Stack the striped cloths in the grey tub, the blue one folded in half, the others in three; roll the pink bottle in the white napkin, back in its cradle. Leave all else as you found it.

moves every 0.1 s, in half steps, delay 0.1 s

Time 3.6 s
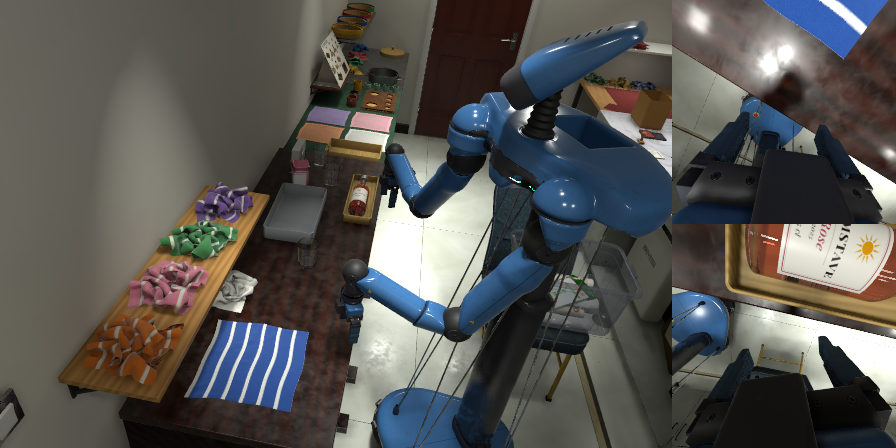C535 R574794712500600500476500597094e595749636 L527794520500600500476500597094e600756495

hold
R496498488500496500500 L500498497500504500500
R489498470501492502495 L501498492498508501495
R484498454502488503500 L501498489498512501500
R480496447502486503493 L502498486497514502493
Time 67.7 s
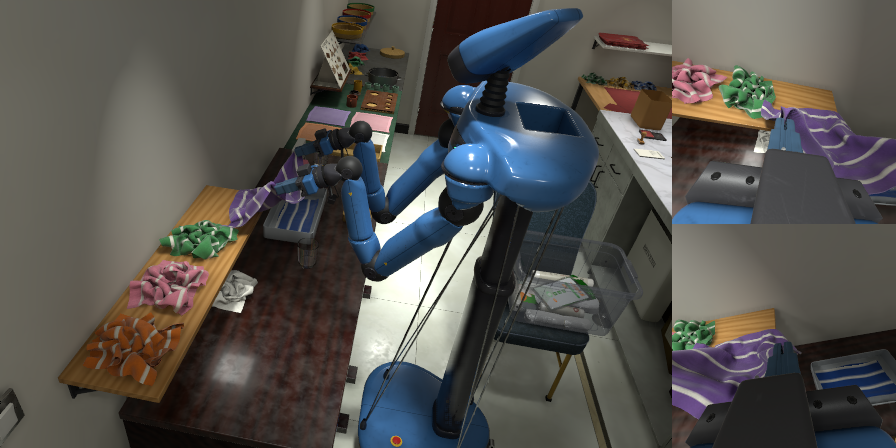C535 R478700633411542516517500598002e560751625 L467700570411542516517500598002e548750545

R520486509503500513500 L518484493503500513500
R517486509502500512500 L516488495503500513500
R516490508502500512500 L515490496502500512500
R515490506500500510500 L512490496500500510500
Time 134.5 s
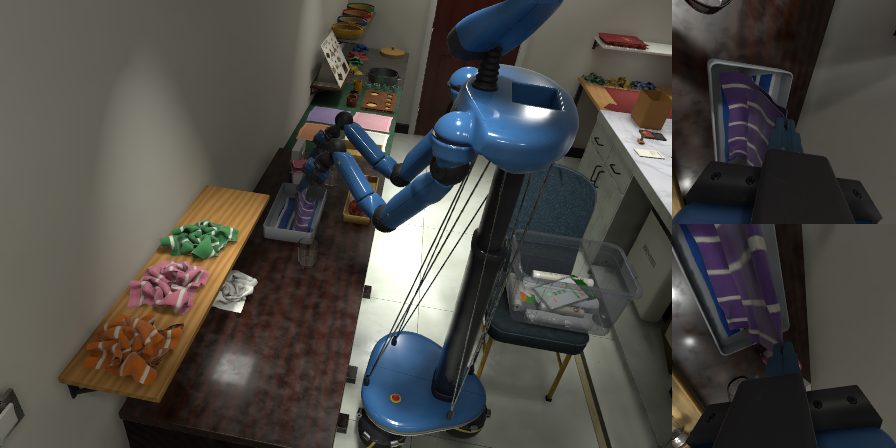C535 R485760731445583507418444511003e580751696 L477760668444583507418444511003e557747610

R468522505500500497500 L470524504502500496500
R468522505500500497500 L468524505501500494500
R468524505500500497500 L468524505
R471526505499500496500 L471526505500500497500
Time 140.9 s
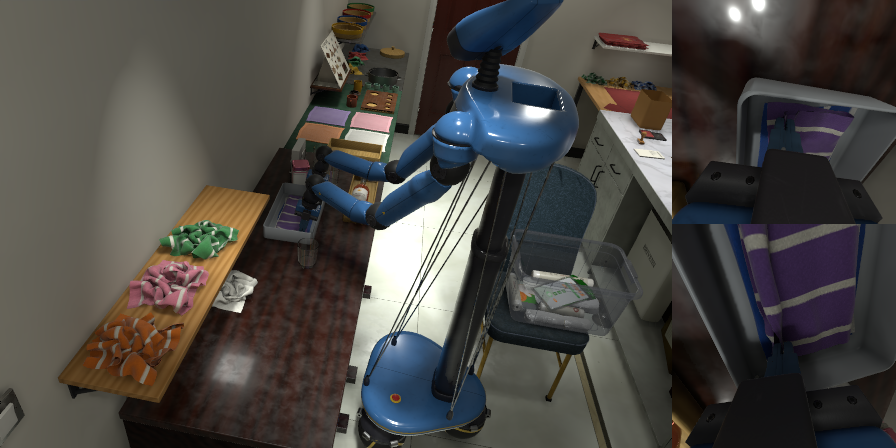C535 R492808729482598503403482512003e576749695 L484808666481598503403481513003e553746609

R506498498500500500519 L512500496500500500519
L507498497
hold
R501500502
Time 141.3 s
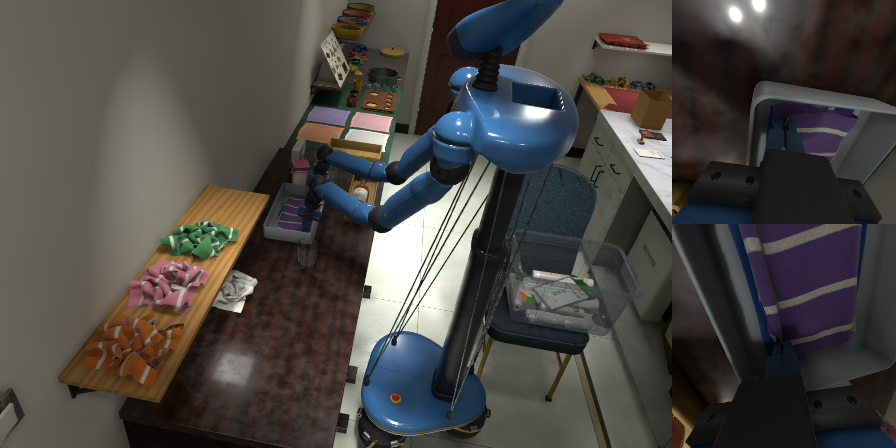C535 R493808729482598503403481512003e577749695 L486808666481598503403481513013e555747608

hold
hold
hold
R502496499 L500496500
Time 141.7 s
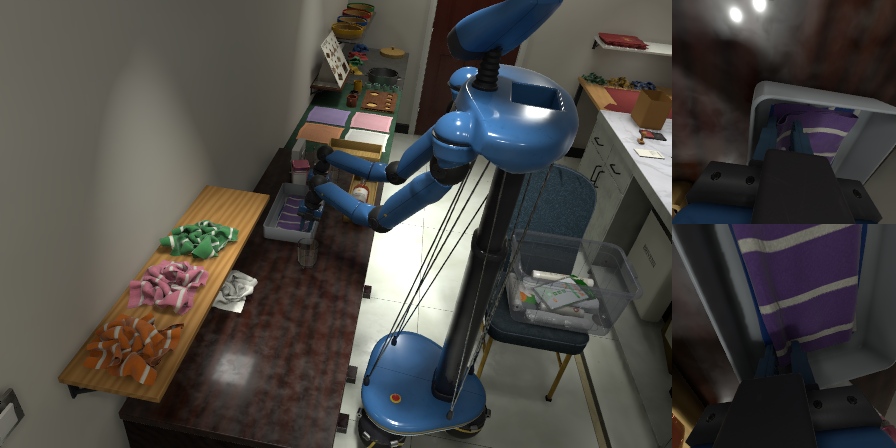C535 R493808729482598503403482512022e577749695 L486808666481598503403481513022e555747608

R502492499 L501492502
R502488499 L503488500
R504486499 L504484499
R504480499 L504480499
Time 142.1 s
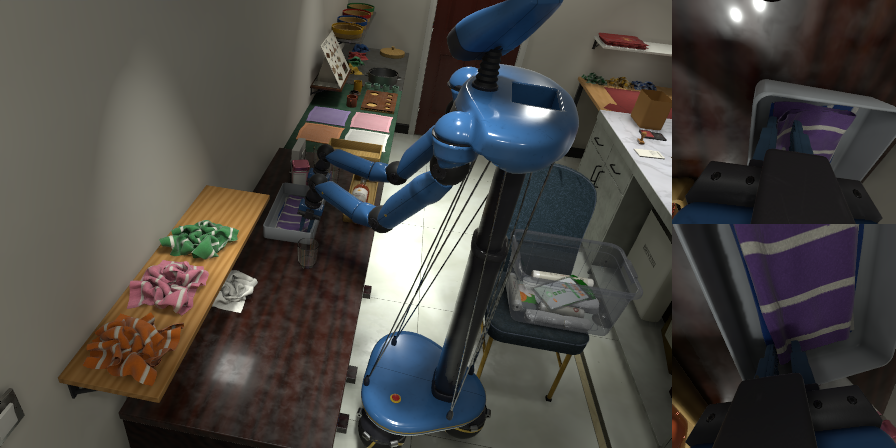C535 R493806729482598503403481512022e577749695 L487805666481598503403481513022e555748608

R504476499 L504478499
R504476499 L504476499
R506474498 L506474498
R504468499 L504470499
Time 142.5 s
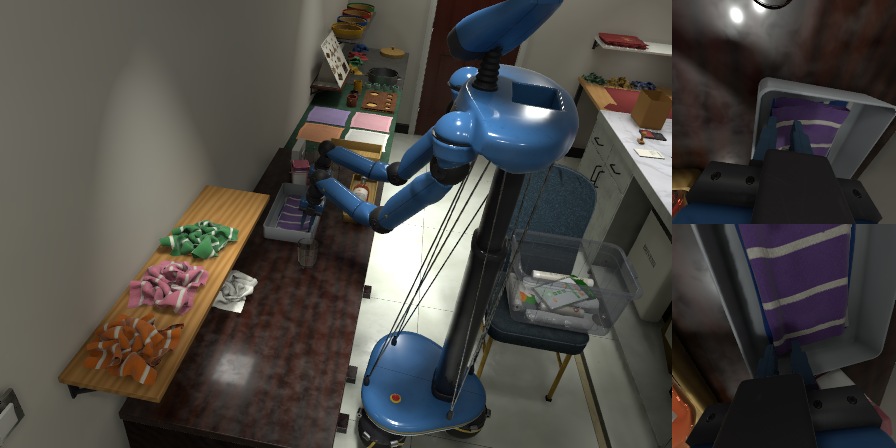C535 R494800729482598503403481512022e578750695 L488800666481598503403481513022e555748607

R507464499500500503500 L504464499500500503500
R507458499499500506500 L504456499499500506500
R509452498501500507500 L506452498501500507500
R509448498502500509500 L504448499501500507500
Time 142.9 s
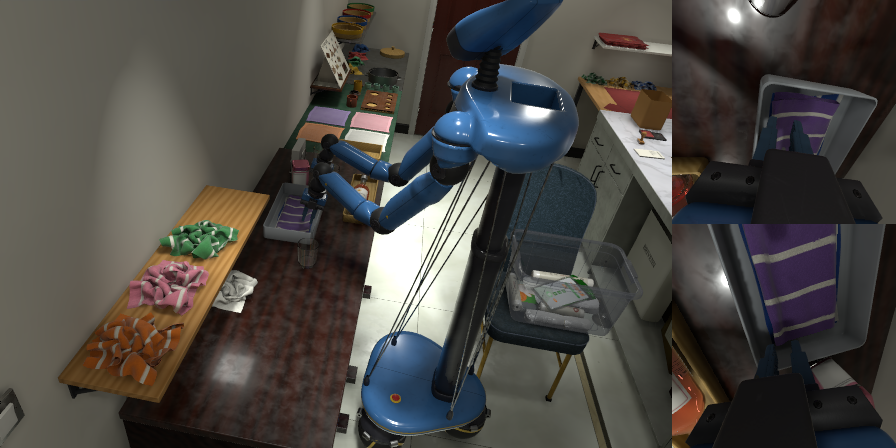C535 R496792729479598503403479512022e579751694 L489792665478598503403478513022e556749607

R510446497502500509500 L504446499501500507500
R509448498501500507500 L504448499501500507500
R507454499501500507500 L504454499501498507500
R504464499501500507500 L504464499501498507500
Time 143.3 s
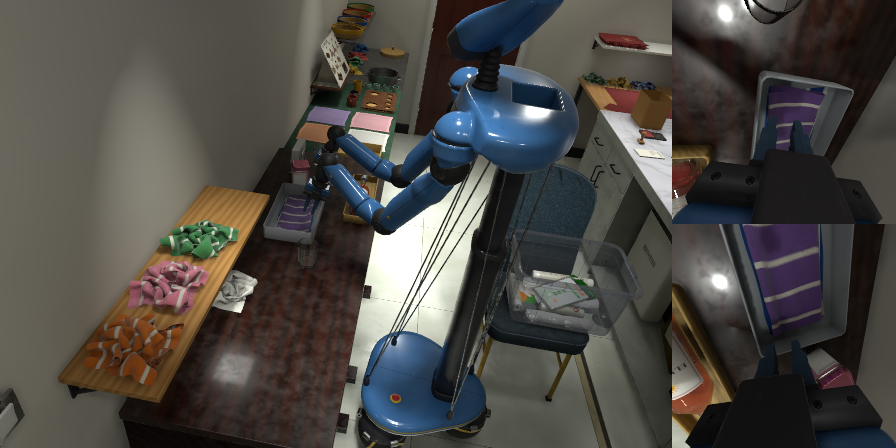C535 R498781729473596504405472512022e581752694 L490781665473596504405472513022e558749607

R504474499499500506500 L503474500501500504500
R504484499 L502486499500500503500
hold
hold
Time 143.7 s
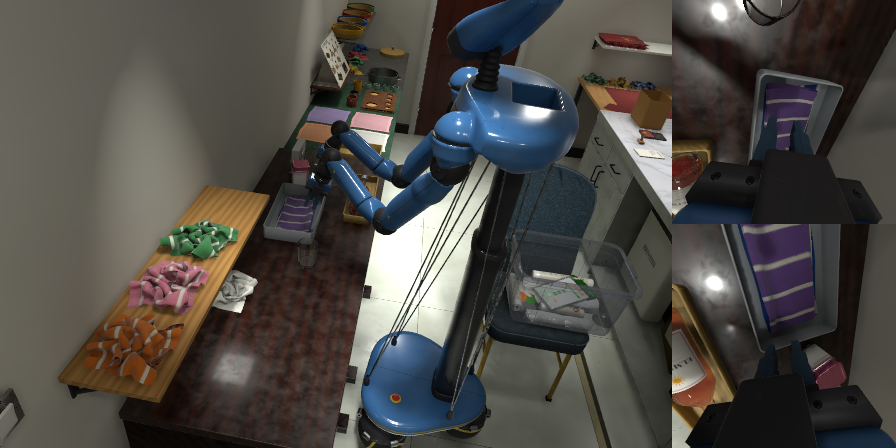C535 R498776728469595504406469512022e582752694 L490776665469595504406469512022e558749608

L500500500
hold
R500500500
hold
R499500498
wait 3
B500503500
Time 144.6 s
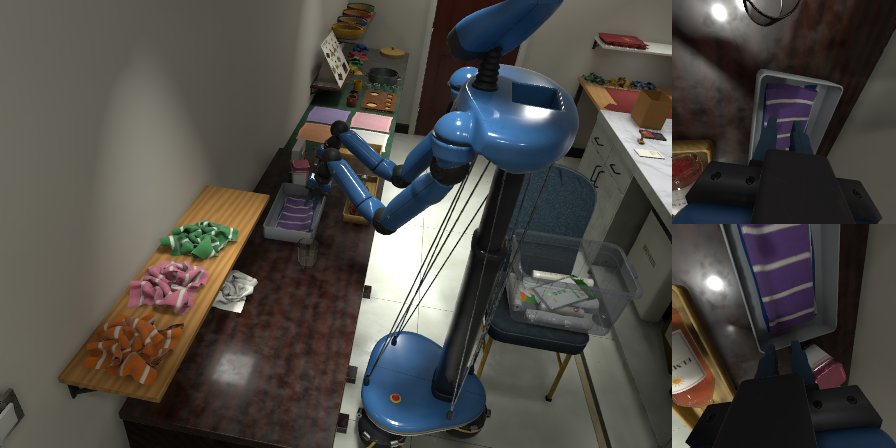C535 R498776728469595504406469512022e582752694 L490776665469595504406469512022e558749608

B499508501
B498516503
B498524504
B497532505
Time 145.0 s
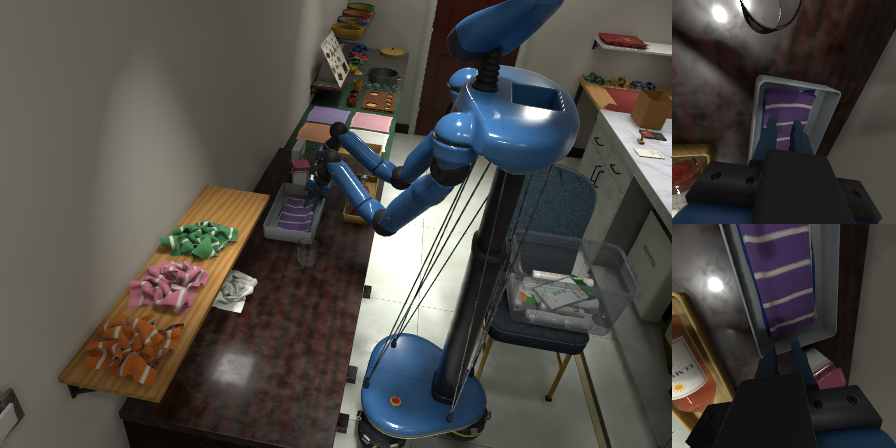C535 R497777724469595503406469512022e581752691 L489776661469595503406469512022e558749604

B496539507
B495545508
B495550508
B495554509
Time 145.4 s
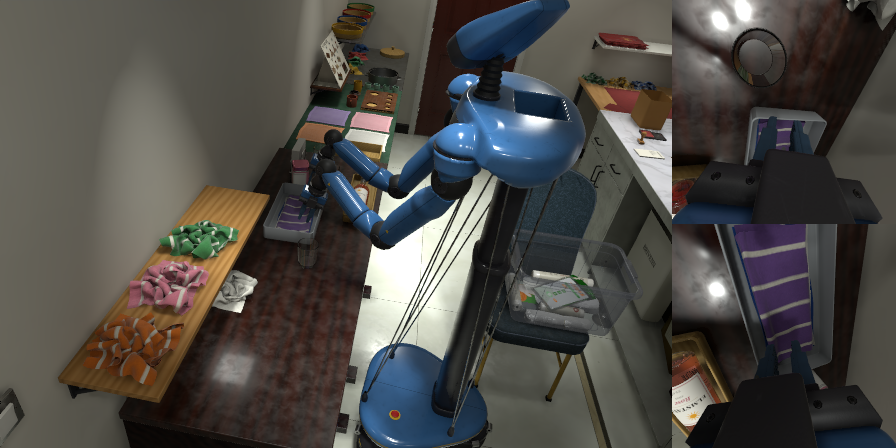C535 R491776702469595503405469510022e577752673 L485776639469595503405469509022e555749586

B494557510
B494559510
B494561510
B494561510
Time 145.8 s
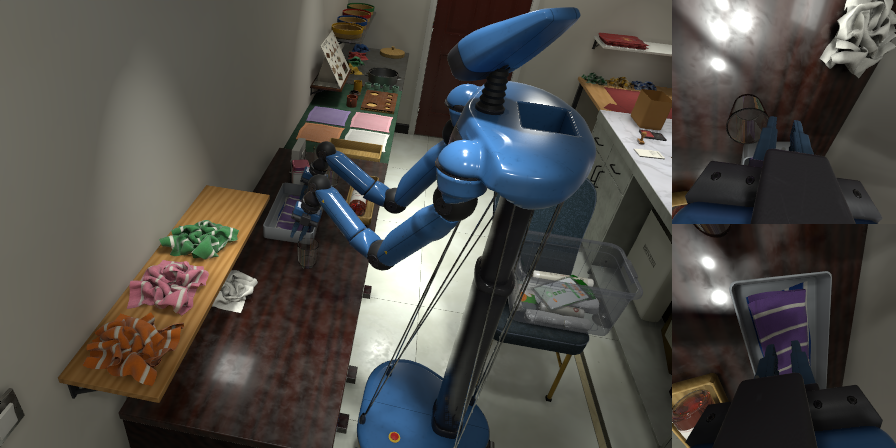C535 R483776669469595502405469507022e569752640 L479776605469595502405469506022e551749552

B494560510
B494557510
B494554509
B495550508
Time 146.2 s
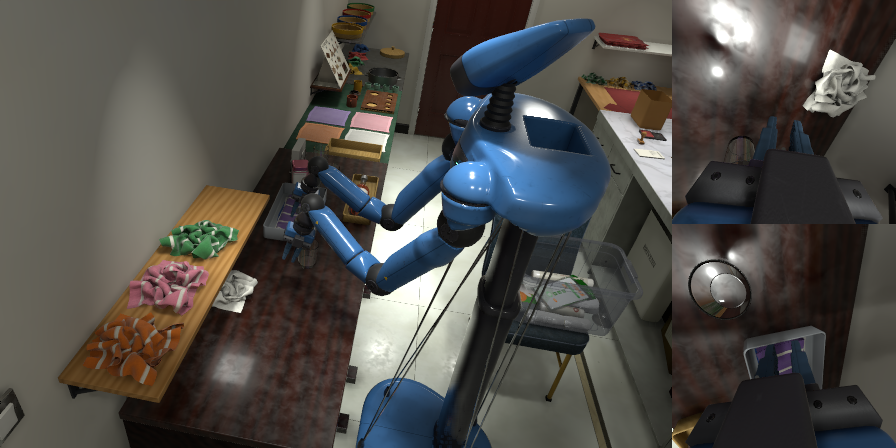C535 R478776642469595501405469504022e565752619 L475776578469595501405469504022e549749531

B496544507
B496538506
B497531505
B498524504
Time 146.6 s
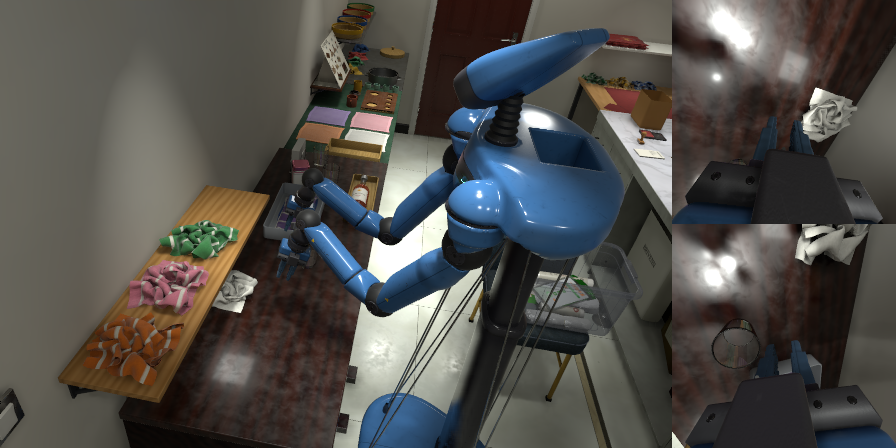C535 R474776618469595501405469502022e561752594 L473776555469595501405469501022e547749506

B499516503
B499508502
hold
hold
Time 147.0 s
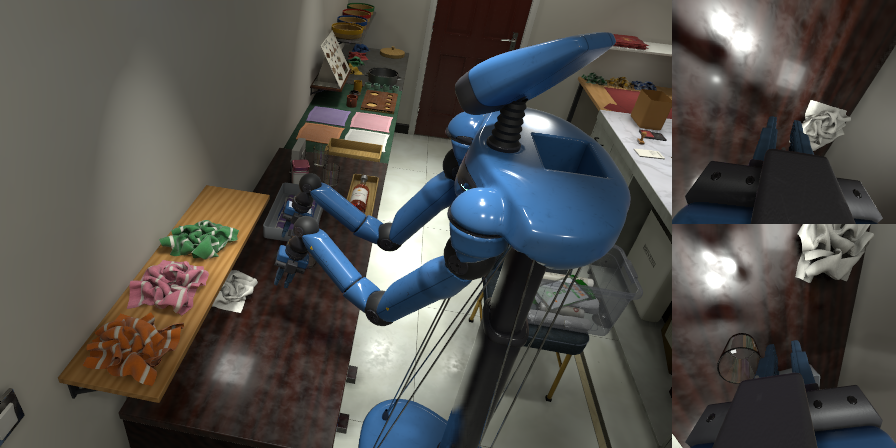C535 R473776613469595500405469501022e560752589 L472776549469595500405469501022e546749501

hold
hold
hold
R499496496 L499498496500502500503
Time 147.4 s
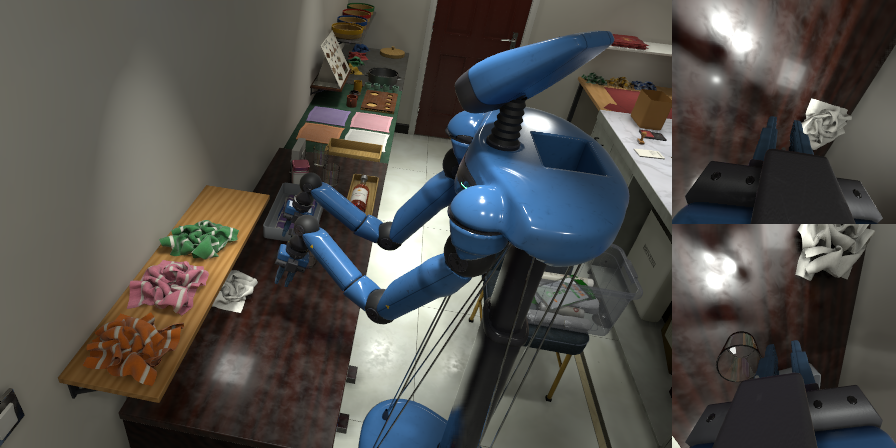C535 R473776614469595500405469501022e560752590 L472776551469595500405469501022e547749501

R498490491497506502500 L498490494497506502500
R498484488494514505503 L497482493497512505500
R500480484495518507500 L495478491495518507500
R499476480493520508504 L494476487493520508504
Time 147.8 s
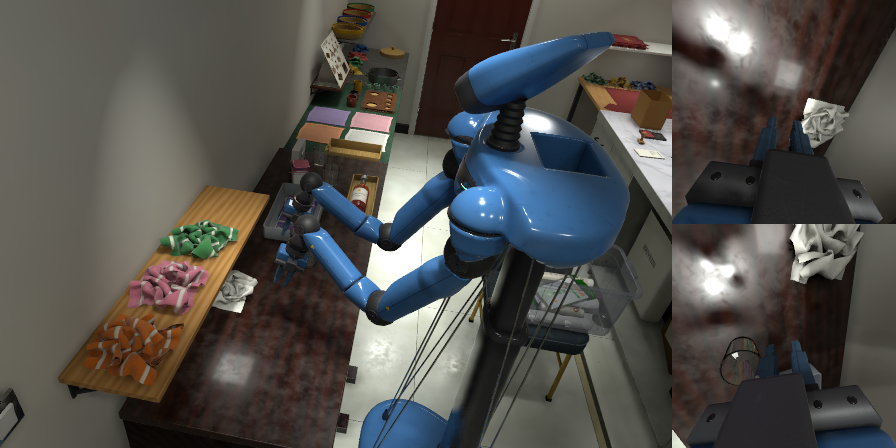C535 R472774612467594500406467509022e560752589 L472774549467594500406467508024e547749501

R497470477492522509500 L492472483492522509500
R496468475492524509505 L491470482490524510500
R496468473490524510500 L492468481490524510500
R496468473490526510500 L492468481490526510503
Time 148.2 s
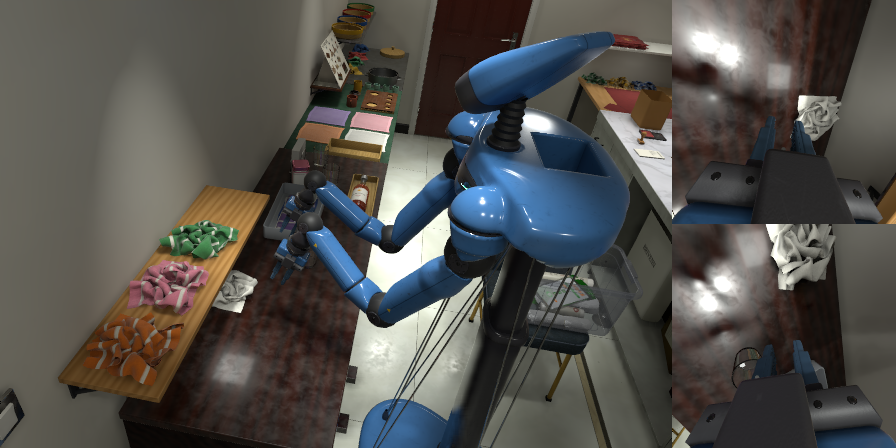C535 R472767607460592501412462527027e561753587 L470767545460592501412462526026e547750499

R496466473490528510500 L491466482490528510500
R496464470492528512503 L489464480489528512500
R495464471489528512500 L489464480489528512500
R495462471489528512500 L489464480490528510503
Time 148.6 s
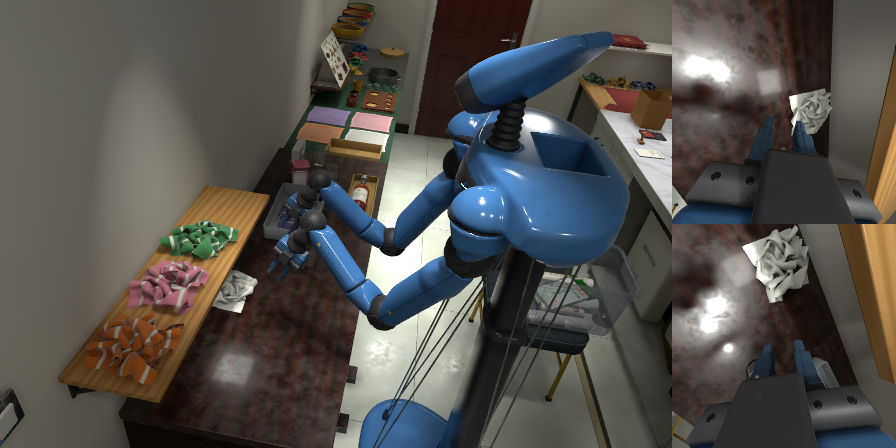C535 R471760600453588503423457548030e562754584 L468760541453588503423458548029e548751498

R493462472490528510500 L488464482490528510500
R492464471489528509503 L486464483488528510500
R490464472489528509500 L486464483489528509500
R492466473489526509500 L485464484489526509500
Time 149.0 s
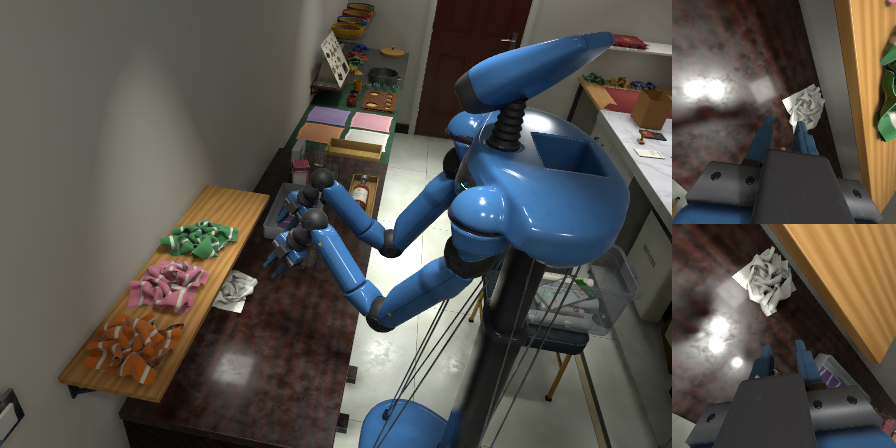C535 R469751593447584507441457569033e560753581 L465751536447585507441457568032e546751496

R493466475488524507500 L486466486488524507500
R491466476488522504500 L484468487488524504503
R487466477488522504500 L483468488488522504500
R485468478488522504500 L481468489488522504500
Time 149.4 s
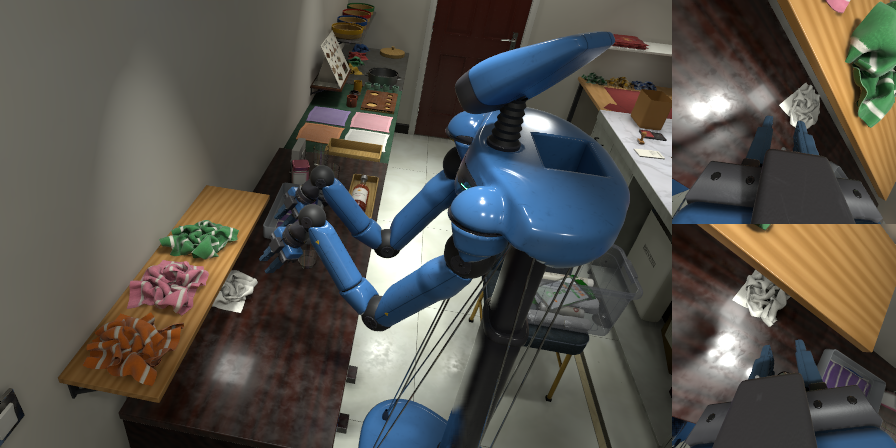C535 R467744588445583509455461580033e557752579 L461744534445583509455461580033e544750495

R484468477488522504500 L478466489488522504500
R481466477487522503500 L476466489488522504500
R477464475485522504500 L476466489485522504500
R474464474485522504500 L474464487485522504500
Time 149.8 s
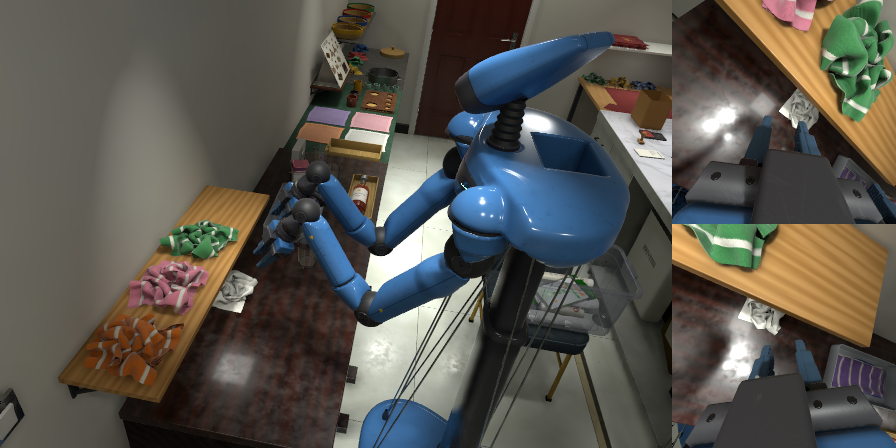C535 R463737583444582511471468590033e551748576 L456737531444582511471468590035e538747496

R474466474485522504500 L473464488485522504500
R476466476484522505500 L470464488484522505500
R473466476484522505500 L470464488484522505500
R473464476485520504500 L473466488484520502500
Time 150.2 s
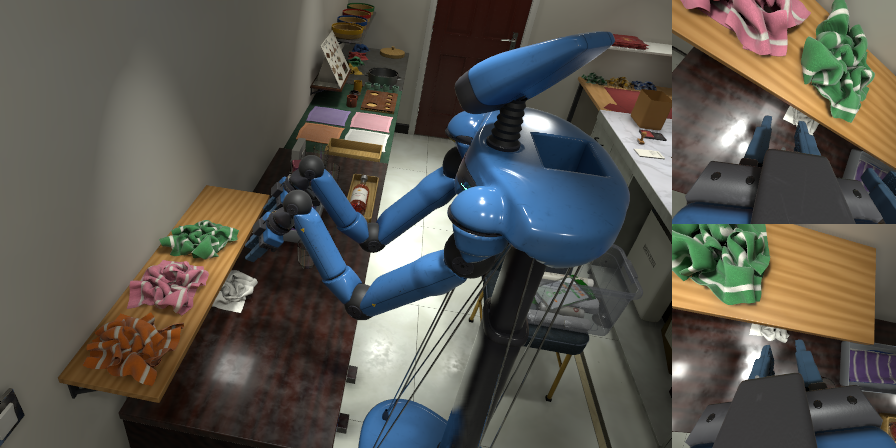C535 R457729578443582511488479597033e544743573 L450729529443582511488479597035e531741497

R474466477485520504500 L473468488485520504500
R474468480485520504500 L474468490485520504500
R477472480487518503500 L475470492487518503500
R478474482488516504500 L477474490490516503500
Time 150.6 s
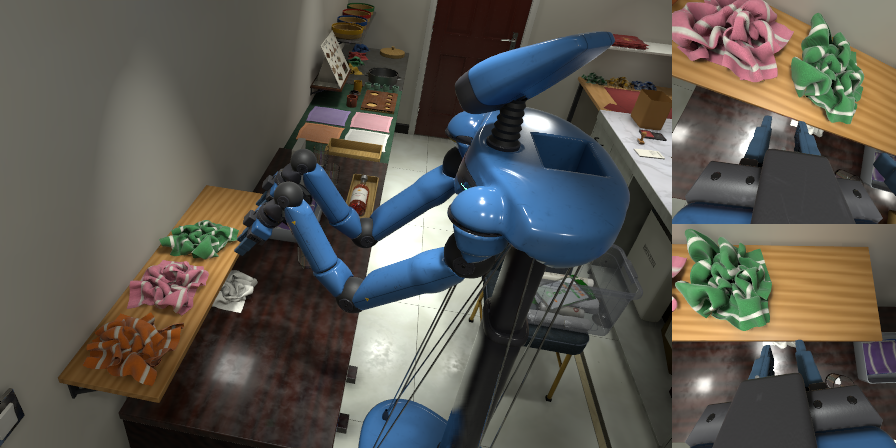C535 R451722573443582510504490599033e537736570 L444722526443582510503490599035e525736497

R479476483490514503500 L480476491490514503500
R483478485491512502500 L482478494490512503500
R487482487493510503500 L485482494493510503500
R490486490494508502500 L489486496494508502500
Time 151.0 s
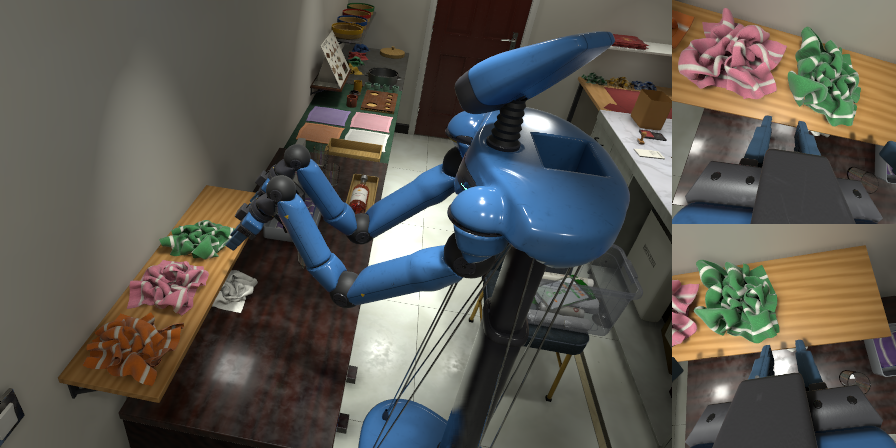C535 R447717569443581510514498599033e532731568 L440717524442581510514498599035e520731498

R495492497
R499496498 L499496498
hold
hold
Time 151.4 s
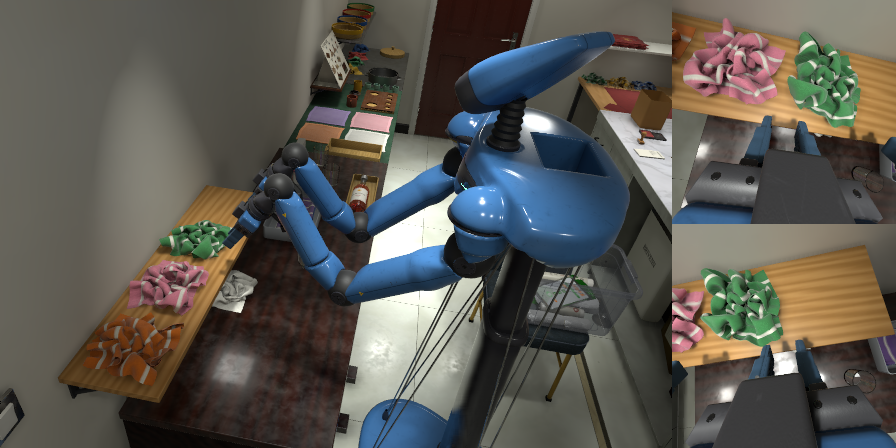C535 R446716568443581510517500599033e531729567 L438716524442581510517500599035e519730497

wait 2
R502500503 L502500503
hold
R502498503
R501498502 L501500502
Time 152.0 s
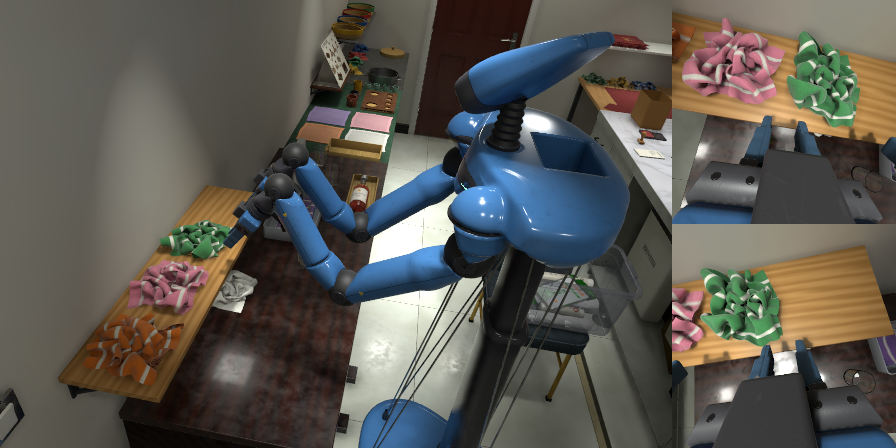C535 R446716569442581510517500599033e531730568 L439716524442581510517500599035e519730498

hold
hold
R500500513498498501500 L498502514500504500500
R500500528498496501500 L499504531500506497500
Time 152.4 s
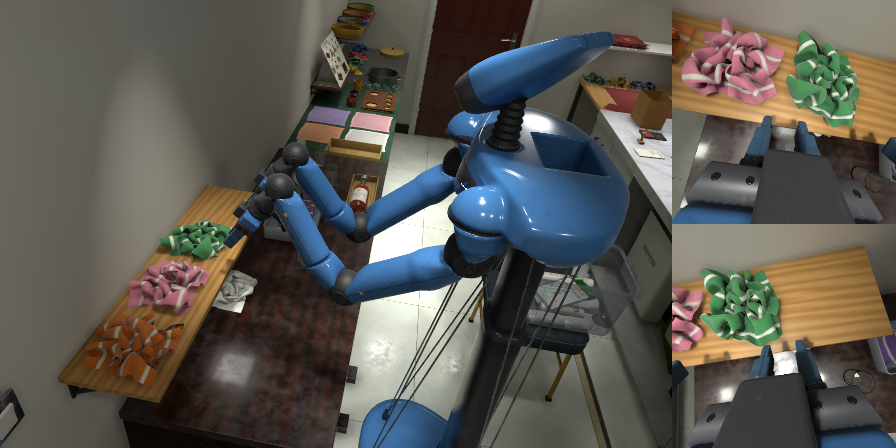C535 R446716569442581510516500599033e531729568 L439716525442581510517500599035e519730498

R498502542500494503500 L501504546499508496500
R499502550501492502500 L500506554499508496500
R500502554500492500500 L501508558499510496500
R500502554498492501500 L500508561499510496500
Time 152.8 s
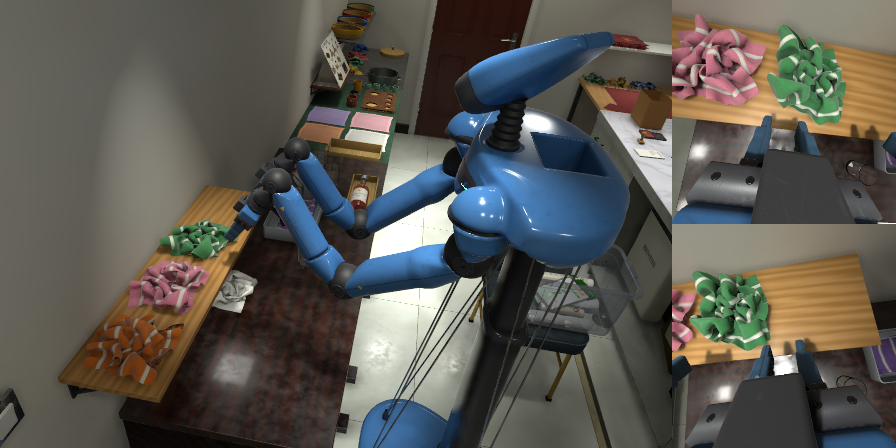C535 R446716578441580507512500599033e531730573 L438718535445583513523500597035e519728501

R497502554500492503500 L499508560499510496500
R497502554501492502500 L499508560499510496500
R497502554501492502500 L498510558499510496500
R497502551500492503500 L498510552499508496500
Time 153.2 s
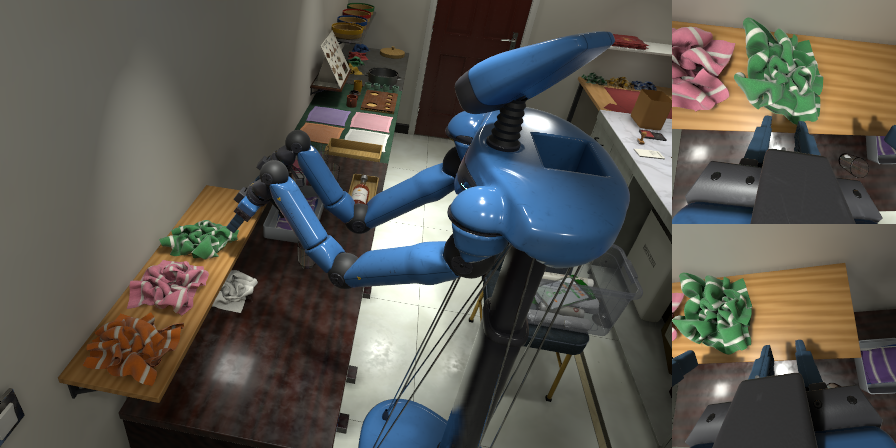C535 R445717590440580503505500600033e532731582 L438720548450585516530500595035e519723507

R497502544500492503500 L496510547499506496500
R494500538500492503500 L496510539499504496500
R492500532500494503500 L494514531498502497500
R491502527500494503500 L493516523498502497500
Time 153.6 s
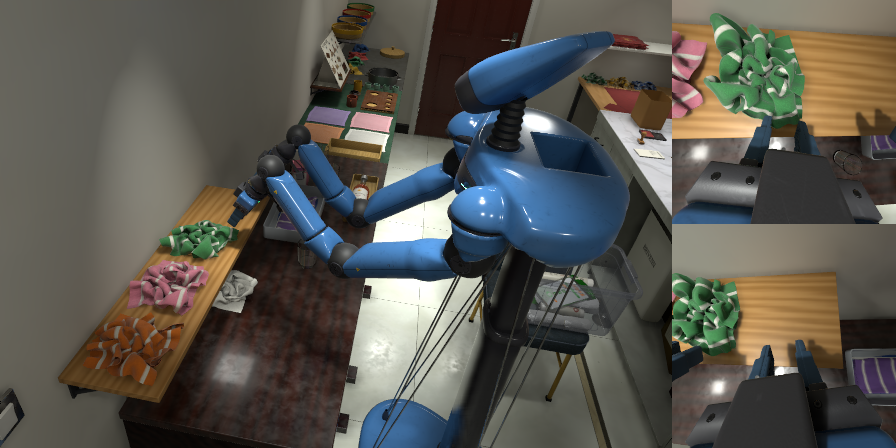C535 R444717600438579499499501600033e533730589 L436722558453587517534500594035e518718512

R490502523500494503500 L492518522498502497500
R489502522500494503497 L492520522495500497503
R488502520500494503497 L492522519495500497500
R489502519501494502500 L492520516496502498500
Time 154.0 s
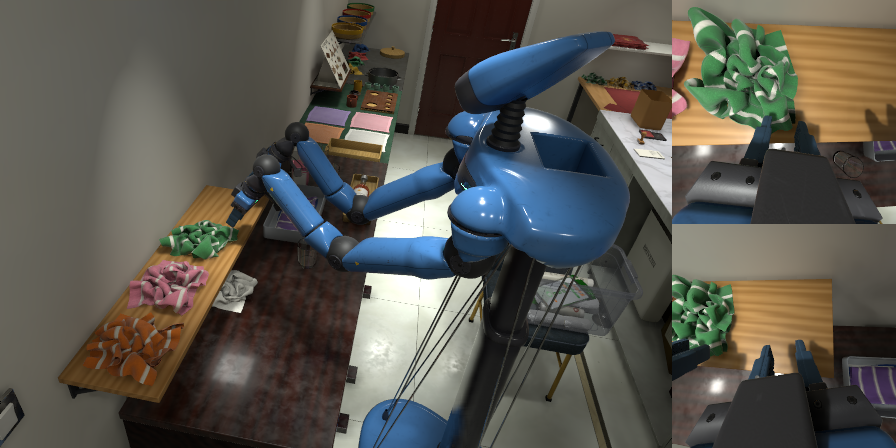C535 R441718605437577496495501600033e533729593 L434727563456589514535502594035e517715515

R490500513501494502500 L494516512496502498500
R492500509500496503500 L496512508496500498500
R497500505
hold
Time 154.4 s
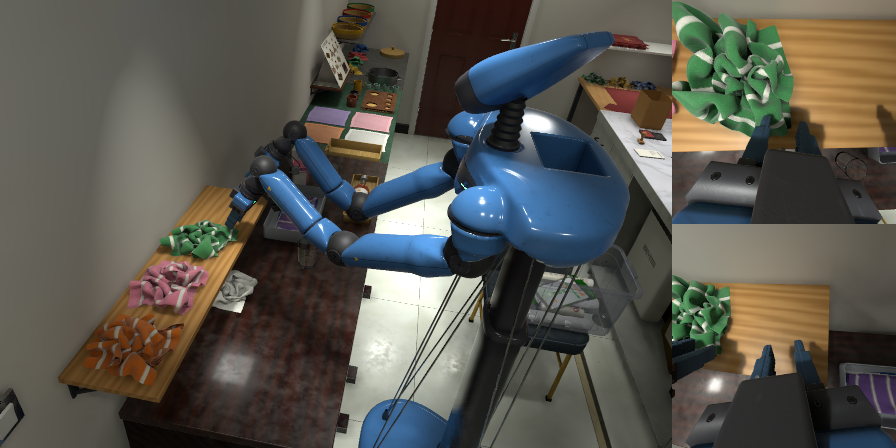C535 R439718608436576494491501600030e533728595 L433731566458590511535505594038e517712517

hold
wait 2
L501500502
hold
hold
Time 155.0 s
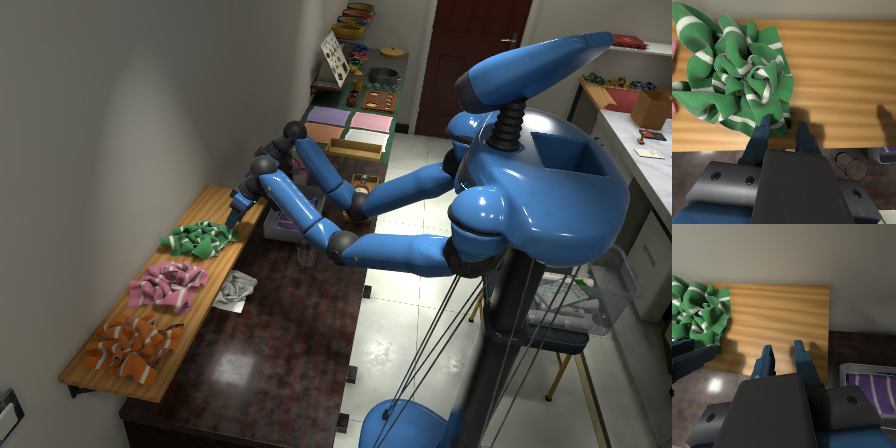C535 R439718608436576494491501600030e533728595 L433731566457590512535505594038e517712517

hold
L499506498500498500500
L497512500500496500500
L496516501500496500500
L496518501500494500500
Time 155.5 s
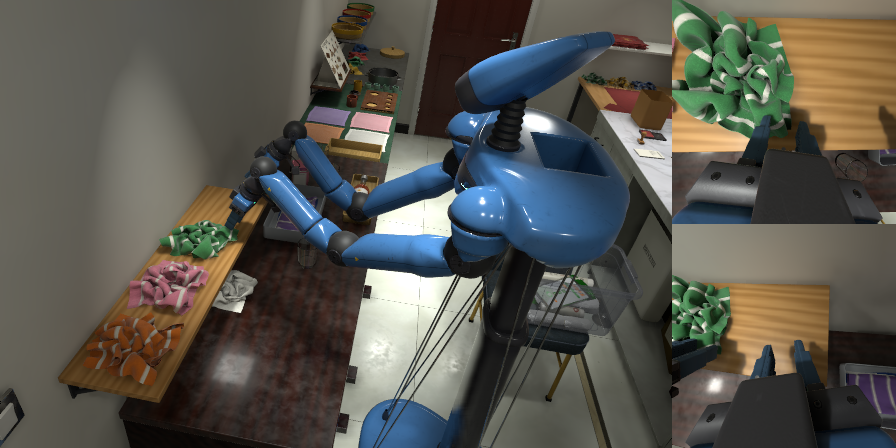C535 R439718608436576494491501600030e533728595 L433732566457590511534505594038e517712517

L494520499500494500500
L496520501500494500500
L496516501
L496512501500498500500
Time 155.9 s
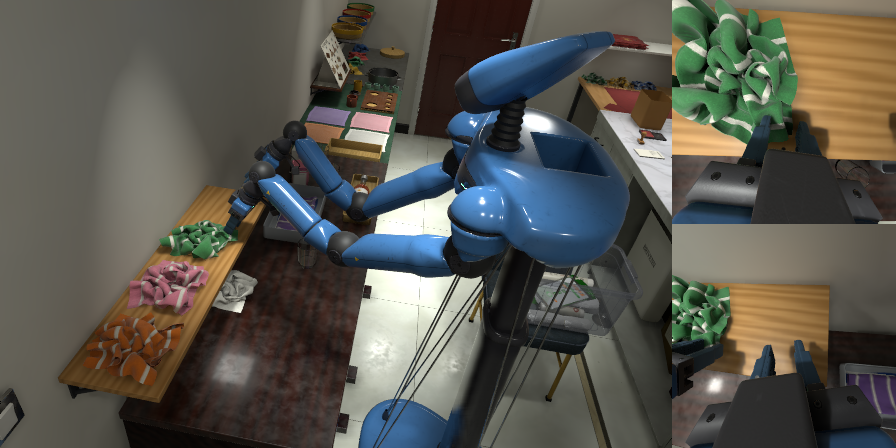C535 R439718608436576494491501600030e533728595 L431737566457590509529505595038e517712517

L499506498500498500500
L500500500
hold
hold
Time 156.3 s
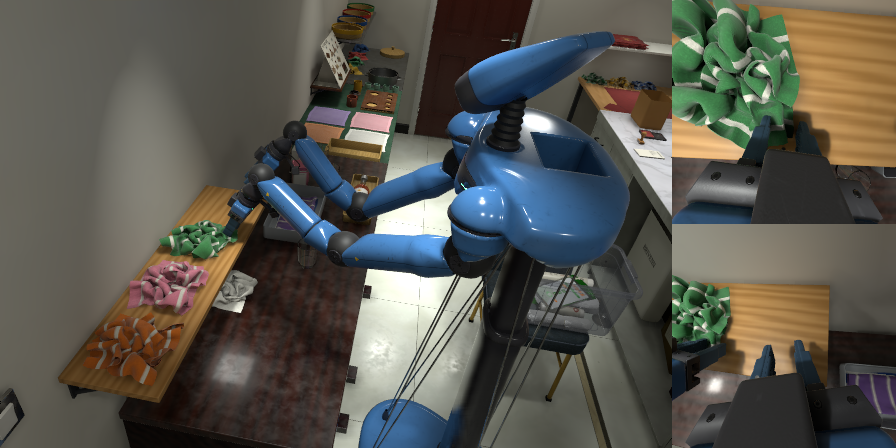C535 R439718608436576494491501600030e533728595 L431738566457590508528505596038e517712517

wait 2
L503504500
hold
L500502500
L500502500
hold
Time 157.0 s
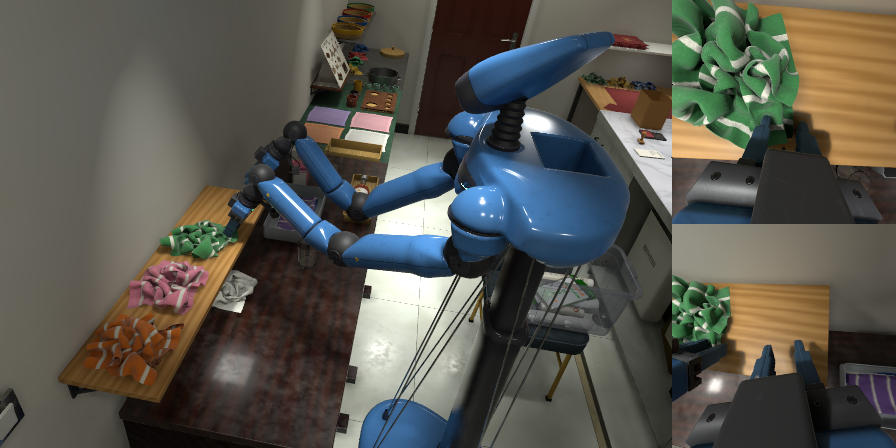C535 R439718608436576494491501600030e533728595 L431739566457590508528505596038e517712517

hold
L500504500
L500504500500500500494
hold
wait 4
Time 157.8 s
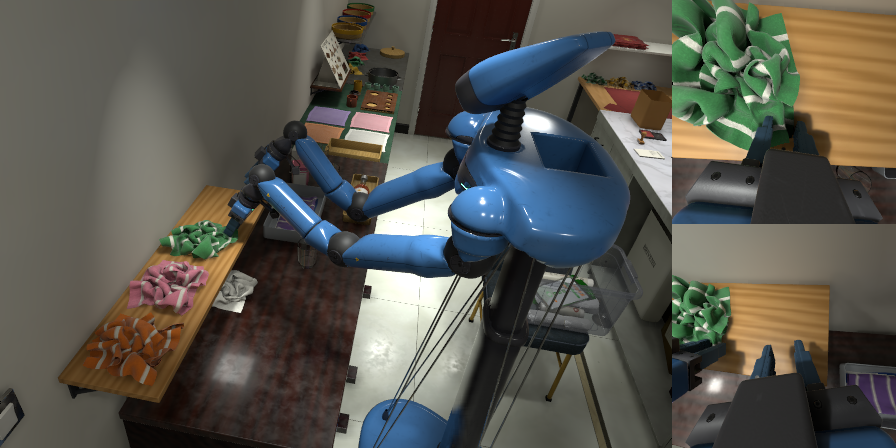C535 R439718608436576494491501600030e533728595 L431739566456590508528505596032e518712517

hold
hold
hold
hold
hold
L501506502
hold
L501504502
hold
hold
L500506500
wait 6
L500504500
hold
hold
L501506502502500499490
L501506502502500499490
L500506500500500500490
hold
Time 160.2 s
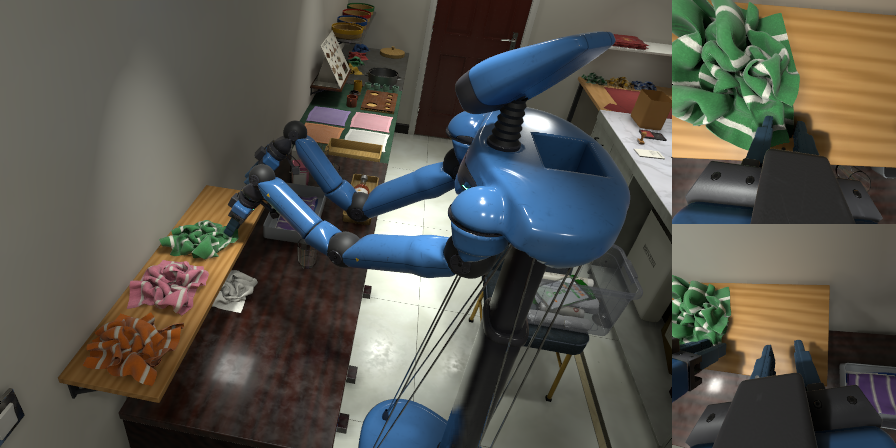C535 R439718608436576494491501600030e533728595 L431739566456590509528505596032e518713517

hold
hold
L500506500500500497503
hold
